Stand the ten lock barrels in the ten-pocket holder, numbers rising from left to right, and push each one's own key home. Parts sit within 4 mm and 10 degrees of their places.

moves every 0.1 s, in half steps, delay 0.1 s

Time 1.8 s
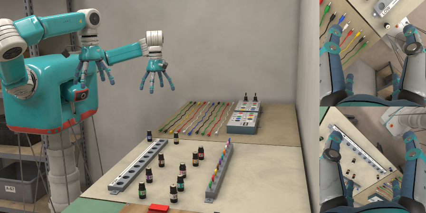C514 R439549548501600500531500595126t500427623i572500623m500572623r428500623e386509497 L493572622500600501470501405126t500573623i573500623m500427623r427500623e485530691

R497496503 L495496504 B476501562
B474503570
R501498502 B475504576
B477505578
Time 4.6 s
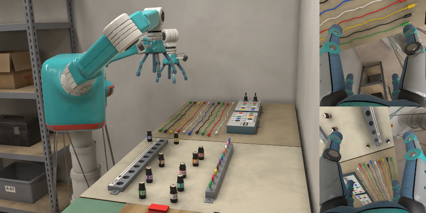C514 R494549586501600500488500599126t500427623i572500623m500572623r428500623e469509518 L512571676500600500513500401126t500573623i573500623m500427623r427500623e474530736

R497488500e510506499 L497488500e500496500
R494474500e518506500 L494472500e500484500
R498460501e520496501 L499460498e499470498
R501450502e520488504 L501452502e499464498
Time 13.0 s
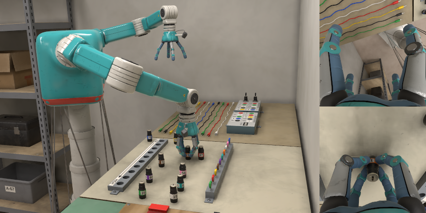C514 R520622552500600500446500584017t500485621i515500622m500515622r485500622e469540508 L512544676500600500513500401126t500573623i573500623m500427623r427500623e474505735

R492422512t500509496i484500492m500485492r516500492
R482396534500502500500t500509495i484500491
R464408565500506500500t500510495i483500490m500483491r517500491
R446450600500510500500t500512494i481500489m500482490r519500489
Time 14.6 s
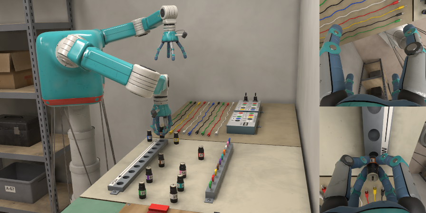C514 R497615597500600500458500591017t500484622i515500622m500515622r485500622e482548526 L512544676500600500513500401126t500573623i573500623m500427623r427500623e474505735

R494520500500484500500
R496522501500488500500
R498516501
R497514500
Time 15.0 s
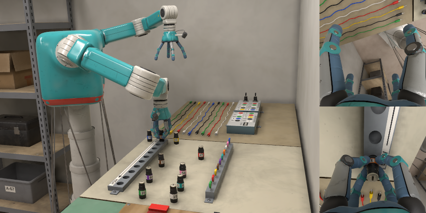C514 R496619597500600500450500587017t500484622i515500622m500515622r485500622e482550527 L512544676500600500513500401126t500573623i573500623m500427623r427500623e474505735

R499514498
R499508498
hold
Rt500509495i484500491m500484491r516500491
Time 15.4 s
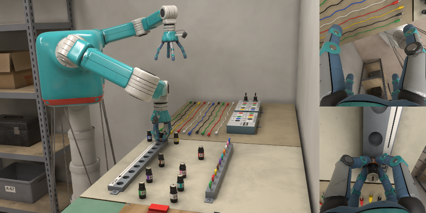C514 R496621597500600500450500587017t500484622i515500622m500515622r485500622e481551527 L512544676500600500513500401126t500573623i573500623m500427623r427500623e474505735

Rt500511494i481500489m500482489r518500489
Rt500509496i485500492m500485492r515500492
Rt500503499i495500498m500495498r505500498
Rt500499500i501500500m500501500r499500500
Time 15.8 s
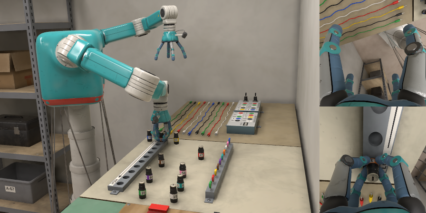C514 R496621597500600500451500587017t500484622i515500622m500515622r485500622e481551527 L512544676500600500513500401126t500573623i573500623m500427623r427500623e474506735

R499498498t500498500i502500500m500502500r498500500
Rt500497500i503500500m500503500r497500500
Rt500496500i504500500m500504500r496500500
R498496501t500493501i507500501m500508501r492500501
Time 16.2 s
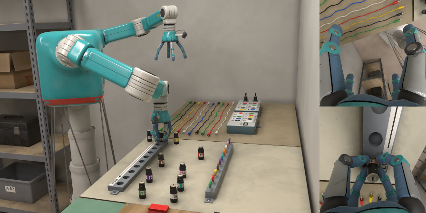C514 R496621597500600500451500587023t500482622i518500622m500518622r482500622e481551527 L512544676500600500513500401126t500573623i573500623m500427623r427500623e474506735

R498490501t500494501i507500501
R498480501
R500460500t500498500r497500500
R499440493500502500500t500502500i498500500m500498500r502500500
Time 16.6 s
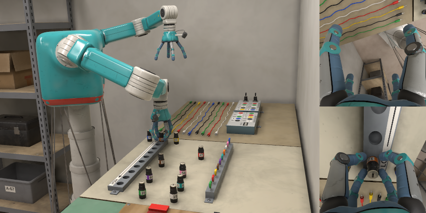C514 R496619597500600500451500587036t500475623i525500623m500525623r475500623e482550527 L512544676500600500513500401126t500573623i573500623m500427623r427500623e474505735

R500430460500514500500t500505498i492500497m500492497r508500497
R502436419500528500500t500502500i497500500m500497500r503500500
R503460384500540500500t500505498i492500497m500492497r508500497
R503486365500546500500t500511495i483500492m500484492r516500492
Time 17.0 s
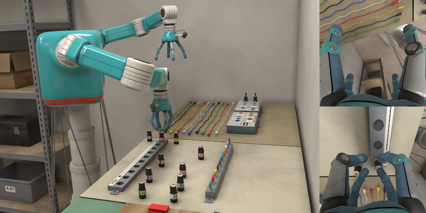C514 R497606585500600500463500593029t500478622i521500622m500521622r479500622e479542518 L512544676500600500513500401126t500573623i573500623m500427623r427500623e474505735

R505498359500548500500t500501500i498500500m500498500r502500500
R505500359500548500500t500495503i508500504m500508504r492500504
R505498359498550501500i511500505m500511505r489500505
R506498357498550501500
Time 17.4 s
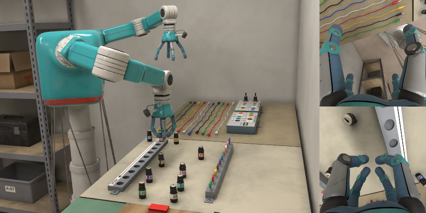C514 R499606555500600500498500600025t500480622i518500622m500518622r482500622e460531500 L512544676500600500513500401126t500573623i573500623m500427623r427500623e474506735

R506500357500550500500
R506500357499550498500
R506498357499548498500
R506498357499548498500
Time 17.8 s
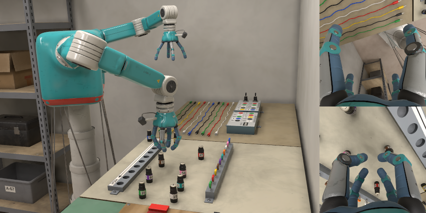C514 R500606524500600500535500594031t500478623i522500623m500522623r478500623e446519492 L512544676500600500513500401126t500573623i573500623m500427623r427500623e474506735

R506498357499550498500
R505500359500548500500
R505498359500548500500
R507500367497546500500e507508502
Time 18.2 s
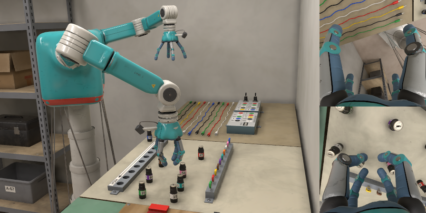C514 R502607493500600501566500575031t500478623i522500623m500522623r478500623e439515491 L512544676500600500513500401126t500573623i573500623m500427623r427500623e474506735

R505506398497534500500e515516503
R505510432499522498500e514524501
R500510466500512500500
hold
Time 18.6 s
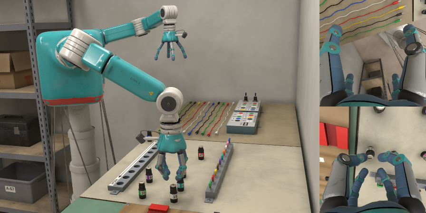C514 R503609474500600501581500558031t500478623i522500623m500522623r478500623e442518491 L512544676500600500513500401126t500573623i573500623m500427623r427500623e474505735

hold
hold
R499522498
R499550496t500504500i496500500m500496500r503500500
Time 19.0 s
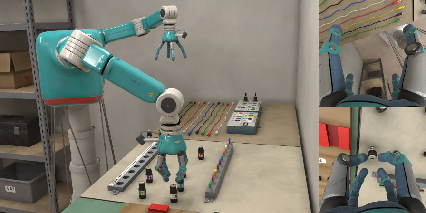C514 R503609474500600500582500558031t500478623i522500623m500522623r478500623e442519491 L512544676500600500513500401126t500573623i573500623m500427623r427500623e474505735

R499564498t500505500i495500500r504500500
R500558500t500505500i495500500m500495500r504500500
R497534500t500503500m500496500r504500500
Rt500505498i492500497m500493497r507500497
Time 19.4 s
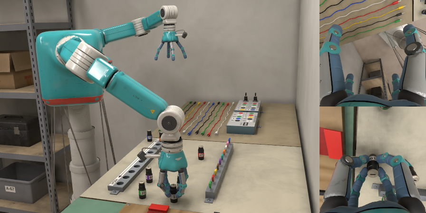C514 R503622473500600501582500558022t500483623i517500623m500518623r481500623e445528492 L512544676500600500513500401126t500573623i573500623m500427623r427500623e474505735

Rt500510495i485500493m500485493r514500493
Rt500513493i482500490m500482490r517500491
R500494500t500510495i485500492m500485492r514500493
R500472500i487500493m500486493
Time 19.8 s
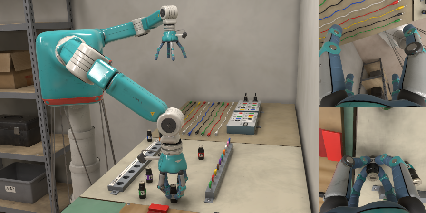C514 R503623473500600500582500558017t500485622i514500622m500516622r484500622e445529492 L512544676500600500513500401126t500573623i573500623m500427623r427500623e474505735

R500444503
R498412513t500509496r513500494
R496396532500502500500m500487493
R491420572500504500500
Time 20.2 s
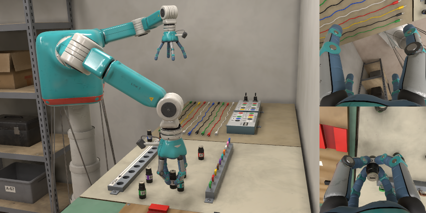C514 R503609475500600500582500558017t500485622i515500622m500516622r484500622e442521491 L512544676500600501513501401126t500573623i573500623m500427623r427500623e474505735

R488458608500504500500
R486486628500506500500t500508496i489500494m500488494r512500494
R488496632501506502500r511500495
R488498632501506502500m500489495
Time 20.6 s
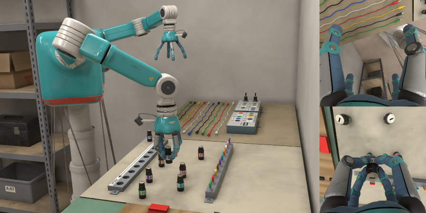C514 R501601498500600499584500555017t500485623i515500622m500516622r484500622e438511491 L512544676500600501513501401126t500573623i573500623m500427623r427500623e474505735

R488498632502506499500
R486498634502506499500i489500495e533520508
R486498634501506502500
R488498632501506502500
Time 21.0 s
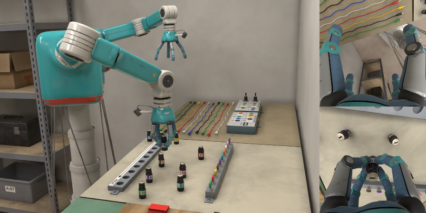C514 R498601526500600500586500551018t500485623i515500622m500516622r484500622e442513492 L512544676500600501513501401126t500573623i573500623m500427623r427500623e474505735

R488500632500508500500
R488498632500506500500
R486498631500506500500
R488498630500506500500
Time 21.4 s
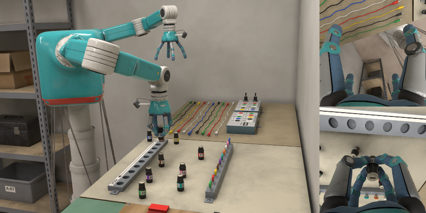C514 R495601555500600500588500548018t500485623i515500622m500516622r484500622e454524496 L512544676500600501513500401126t500573623i573500623m500427623r427500623e474505735

R489502628500506500500e587560570
R490522617500506500500
R490546596
R492558558t500507496i490500495m499489495r510500495
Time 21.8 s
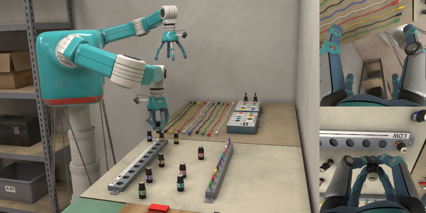C514 R493605581500600500590500544018t500485623i515500622m500516622r484500622e472538510 L512544676500600500513500401126t500573623i573500623m500427623r427500623e474505735

R494554518m499489495
R497532500502502499500m499489495
Rt500508496i488500494m499488494r512500495
Rt500509496i487500493m499486493r513500494
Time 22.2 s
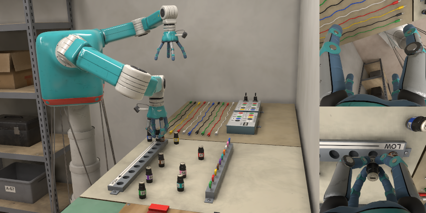C514 R493614586500600500590500543018t500485622i515500622m500516622r484500622e475547516 L512544676500600500513500401126t500573623i573500623m500427623r427500623e474505735

Rt500510495i486500492r514500493
R497500500500498500500i486500493m499486493
R498512501500494500500t500509495i487500493m499486493r513500493
R497522503500490500500
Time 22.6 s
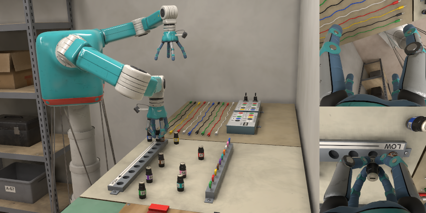C514 R493615586500600500590500544017t500485622i515500622m500516622r484500622e475547516 L512544676500600500513500401126t500573623i573500623m500427623r427500623e474505735

R497522503
R497518500
R499516498i486500493m499485492r514500493
R499514498
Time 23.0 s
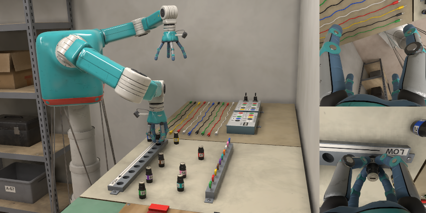C514 R492620586500600500588500547017t500485622i515500622m500516622r484500622e474550517 L512544676500600500513500401126t500573623i573500623m500427623r427500623e474505735

R498506501t500510495i486500492m499485492r515500493
Rm499485492
Rt500511495i485500492m499484492r515500492
Rm499484492r516500492
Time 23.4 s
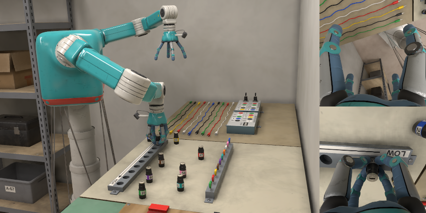C514 R492621586500600500588500547017t500485622i514500622m500515622r484500622e474551517 L512544676500600500513500401126t500573623i573500623m500427623r427500623e474505735

Rt500508496i489500494m499488494r512500494
Rt500503498i496500498m500496498r504500498
Rt500499500i501500500m500501500r499500500
Rt500498500i502500500m500502500r498500500
R499498498t500497500i503500500m500503500r497500500
Rt500496500i504500500m500504500r496500500
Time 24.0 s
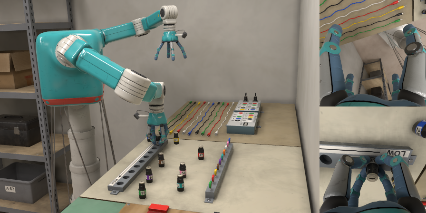C514 R492621586500600500588500547021t500483622i516500622m500517622r482500622e474551517 L512544676500600500513500401126t500573623i573500623m500427623r427500623e474505735

Rt500492500i508500500m500507500r493500500
R498490501i508500501m500507501r494500501
R498482501t500495501
R500466500
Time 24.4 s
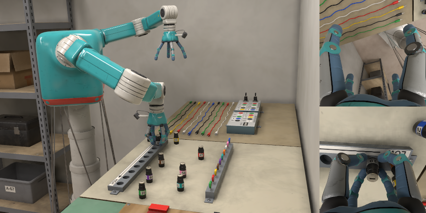C514 R492621586500600500588500547034t500476622i523500622m500523622r476500622e474551517 L512544676500600500513500401126t500573623i573500623m500427623r427500623e474505735

R497450503t500503500i498500500m500497500r503500500
R488436526500502500500t500506498i492500497m500491497r508500497
R479436552500506500500t500503500i498500500m500497500r503500500
R470460581500508500500t500506498i492500497m500492497r508500497e544510563
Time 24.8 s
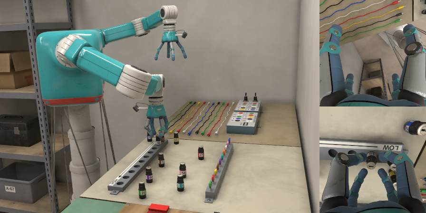C514 R492611588500600500589500547032t500477622i522500622m500522622r478500622e476547518 L512544676500600501513501401126t500573623i573500623m500427623r427500623e474505735

R463490595498510501500t500512494i483500492m500483492r517500492
R469508580498508501500t500498501i502500501m500503501r497500501
R478512554500506500500t500494503i508500504r492500504
R488506526m500511505
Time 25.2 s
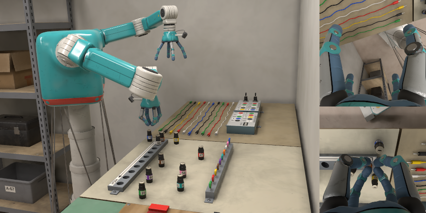C514 R485607606499600500591501541013t500485619i512500618m500511618r488500618e484551533 L512544676500600500513500401126t500573623i573500623m500427623r427500623e474505735

R494500508i505500502
hold
hold
hold
R499498498
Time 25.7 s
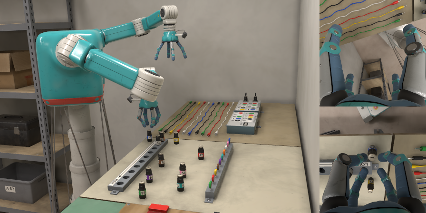C514 R484609609499600500592500540031t500478623i522500623m500522623r478500623e485553536 L512544676500600500513500401126t500573623i573500623m500427623r427500623e474505735

R499500498
hold
hold
hold
R497522500
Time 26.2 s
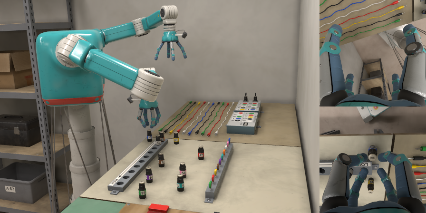C514 R484609609499600500592500540031t500478623i522500623m500522623r478500623e485554536 L512544676500600500513500401126t500573623i573500623m500427623r427500623e474505735

R493548501t500504500i496500500m500496500r504500500
R493560501t500505500i495500500m500495500r505500500
R496556498t500505500i495500500m500495500r505500500
R497534500t500503499i496500498m500495498r505500498
